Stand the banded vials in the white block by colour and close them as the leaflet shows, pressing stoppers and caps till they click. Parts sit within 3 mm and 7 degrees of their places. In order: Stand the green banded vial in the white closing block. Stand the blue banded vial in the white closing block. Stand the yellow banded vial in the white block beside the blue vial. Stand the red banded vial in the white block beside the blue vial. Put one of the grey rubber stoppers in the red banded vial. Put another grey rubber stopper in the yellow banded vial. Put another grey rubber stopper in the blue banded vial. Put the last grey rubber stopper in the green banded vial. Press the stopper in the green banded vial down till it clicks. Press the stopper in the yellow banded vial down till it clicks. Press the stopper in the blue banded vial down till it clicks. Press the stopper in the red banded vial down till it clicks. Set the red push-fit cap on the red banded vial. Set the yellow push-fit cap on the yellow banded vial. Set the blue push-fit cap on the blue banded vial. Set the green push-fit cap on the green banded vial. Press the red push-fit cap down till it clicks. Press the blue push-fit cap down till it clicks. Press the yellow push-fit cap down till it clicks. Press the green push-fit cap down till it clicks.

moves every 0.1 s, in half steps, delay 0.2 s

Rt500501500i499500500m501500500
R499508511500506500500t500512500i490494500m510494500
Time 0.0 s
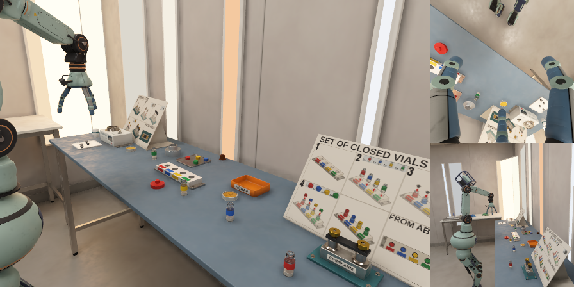C516 R367551533500600500425500566142t500418647i571541647m429541647e341464454

R500520527500514500500
R501534547500518500500t500510499i491495499m509495499
R499546564500520500500t500507499i491495499m509495499
R498556575500520500500t500506500i490495500m510495500
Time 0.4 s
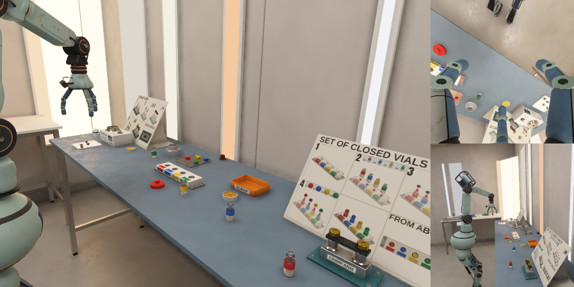C516 R367555538500600500431500572124t500430647i560535647m440535647e343465460

R499560578500520500500t500506500i490494500m510494500
R500562580502520501500t500506500i489494500m511494500
R500558580503520499500t500507500i490494500m510494500
R499560582503522499500t500508500i490494500m510494500
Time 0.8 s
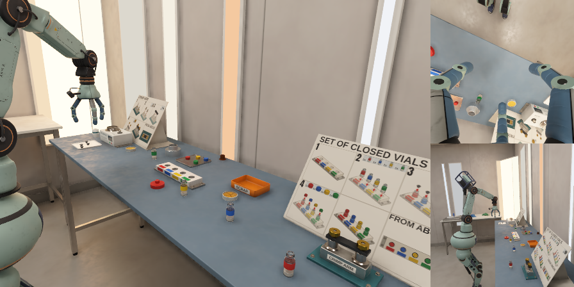C516 R366568555500600499442501582100t500438646i549528647m451528647e348470479

R497560581502520501500t500508500i490494500m510494500
R498560580502520501500t500509500i490494500m510494500
R500560580503520499500t500509500i490494500m510494500
R500556576501520498500t500511500i490494500m510494500
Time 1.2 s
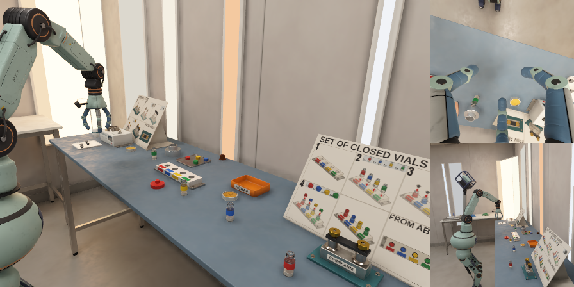C516 R366581574500600499456500590075t500448646i537521647m463521647e351480498

R499554573500520500500t500512500i490494500m510494500
R500546563502520501500t500512500i496497500m504497500
R501534547503520499500t500512500i495497500m505497500
R500520527503516499500t500511500
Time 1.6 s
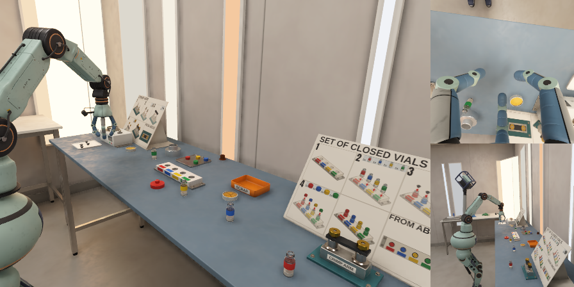C516 R366593589500600499470501596049t500462647i526515647m474515647e352493513

R500508509t500509497i486492495m514492495
Rt500504500i499499500m501499500
R500500500t500510496i487493494m513493494
Rt500500502i505503502m495503502
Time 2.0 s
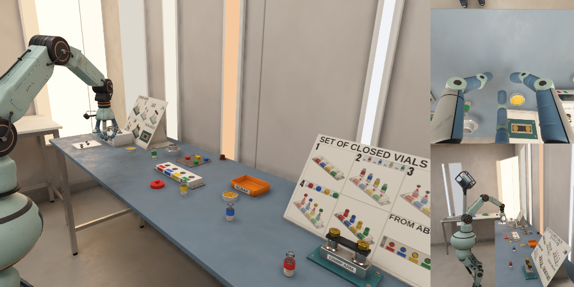C516 R366596593500600500477500597029t500474645i518510645m482510645e352496516

B502498500
B506494500
B513488500
Rt500499500 B520481500
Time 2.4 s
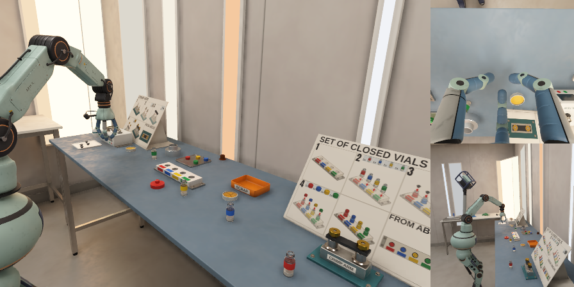C516 R366595593500600500477500597032t500475647i521512646m479512646e353496516

B525475500
B529471500
B532468500
B534467500
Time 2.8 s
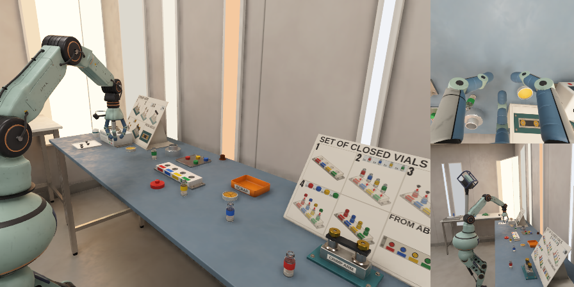C516 R382595594500600500477500597036t500473647i522513646m478513646e368496517

B536466500
B535466500
B533467500
B530470500
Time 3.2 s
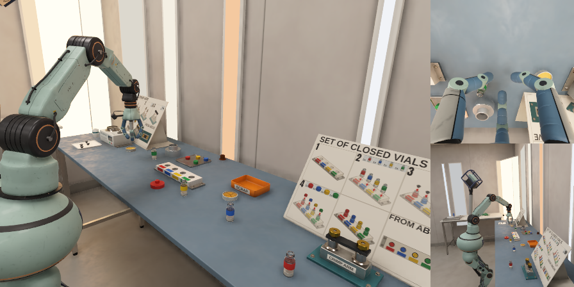C516 R403596596500600500477500597036t500473647i522513646m478513646e390496519

B526474500
B522479500
B516485500
B510491500
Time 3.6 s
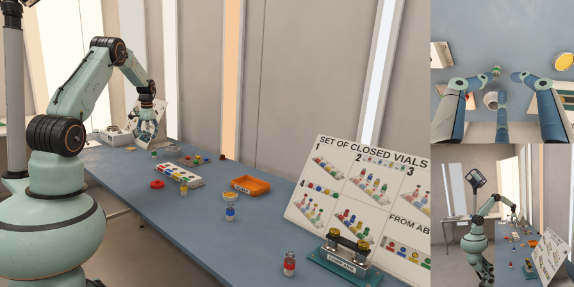C516 R420596597500600500477500597036t500473647i522513646m478513646e406496520

hold
hold
hold
hold
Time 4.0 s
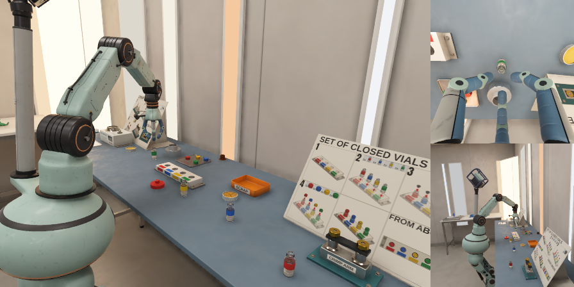C516 R423596597500600500477500597036t500473647i522513646m478513646e410496520

hold
R505512498
R507522499
R505518498
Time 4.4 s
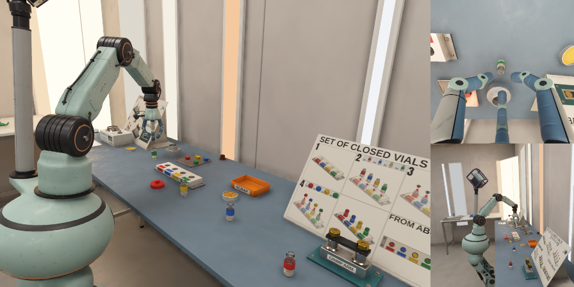C516 R423596597500600500477500597036t500473647i522513646m478513646e409496520

R503508499
hold
hold
hold
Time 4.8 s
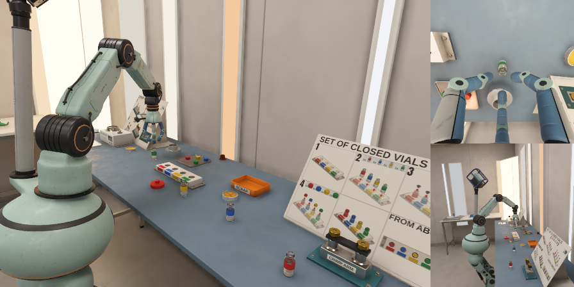C516 R424599597500600500477500597036t500473647i522513646m478513646e410497521

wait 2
R496516498
R494532495
R496546496
R498552499
R500550500
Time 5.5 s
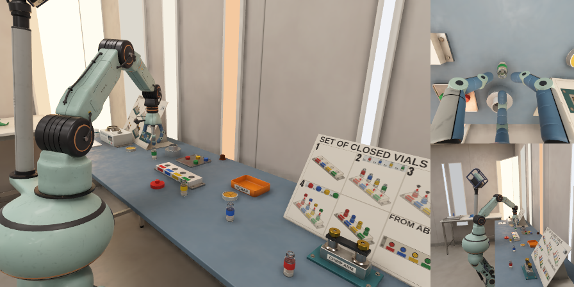C516 R423603596500600500477500597036t500473647i522513646m478513646e410499523

R500540500
R501524498
R500508500
R500502500
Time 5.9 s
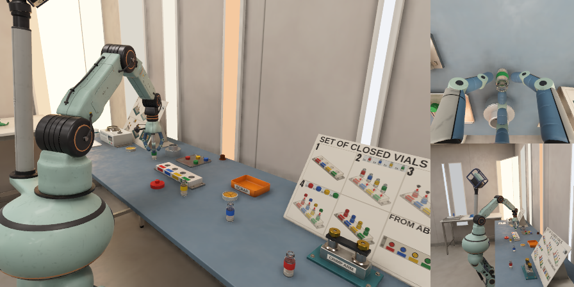C516 R423613596500600500477500597036t500473647i522513646m478513646e411503526

hold
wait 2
Rt500506500i496498500m504498500
hold
Rt500506500i496498500m504498500
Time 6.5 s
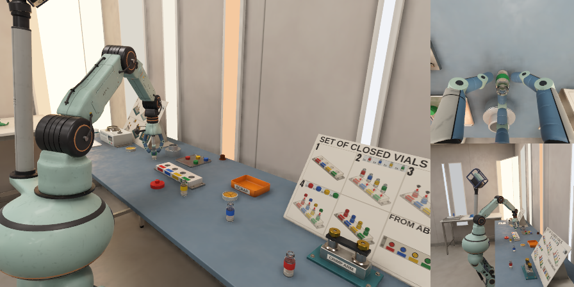C516 R423614596500600500477500597036t500474647i522513646m478513646e411503526

Rt500506500i496498500m504498500
Rt500505500i496498500m504498500
Ri496498500m504497500
Rt500504498i496497498m504497498
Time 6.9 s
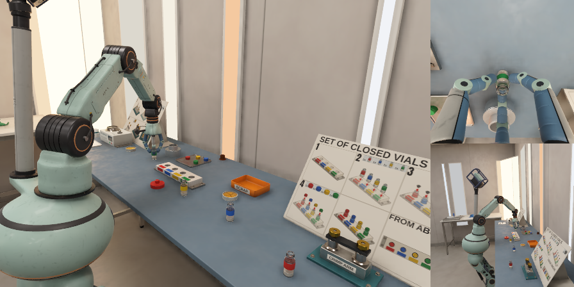C516 R423614596500600500477500597024t500481647i518511647m482511647e411503526

Rt500508495i490494494m510494494
Rt500513493i484491490m516491490
Ri484491491m516491491
R500496500i485491492
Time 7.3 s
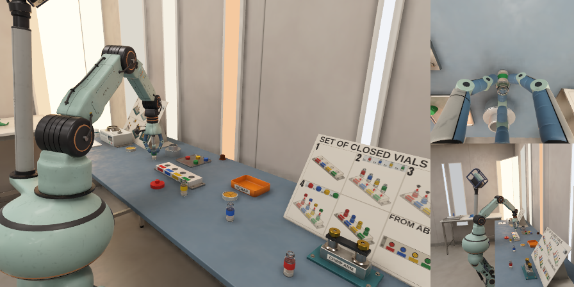C516 R423614596500600500477500597021t500483646i517510646m483510646e411503526

R500486500
R500470500
R500452500
R506434492
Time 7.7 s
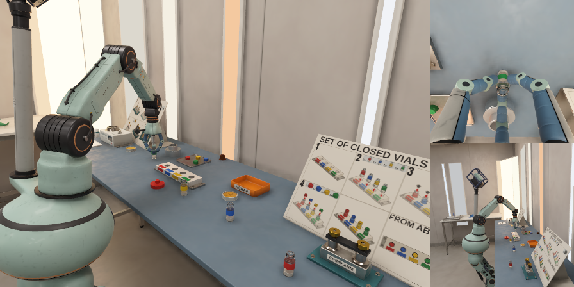C516 R423612596500600500477500597021t500483646i516509646m483509646e411501524

R514418480
R528422462
R543438441
R553460426
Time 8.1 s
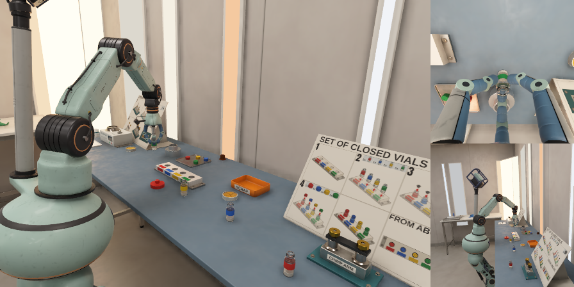C516 R426596593500600501477499597021t500483646i516509646m483509646e411492516

R558478419
R561490419
R562494417
R560494416498502499500
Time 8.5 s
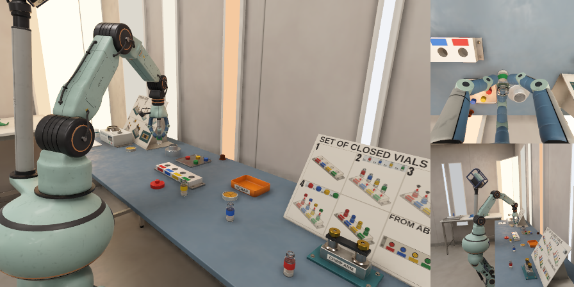C516 R437589577500600501477499597021t500483646i516509646m483509646e415483504

R560494416
R561494419
R562494417
R562494415
